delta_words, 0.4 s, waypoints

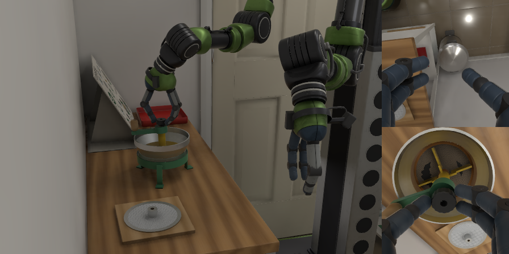R -88 391 1170, 1 100 -2, 96 -1 -27, 28, tips 0 -25 145, 12 19 145, -12 20 146. L 208 361 714, 0 100 0, 3 0 -100, 39, tips 0 29 146, 12 -28 147, -12 -27 147. Base. Camera 569, 0 34 94, 100 1 0

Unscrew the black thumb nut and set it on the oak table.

R left 2 up 1 tipaway 1 cw 56 close 4t500504501i500499501m500498500 L right 0 tipaway 0 open 1t500500500i500500500m500500500 B500500500
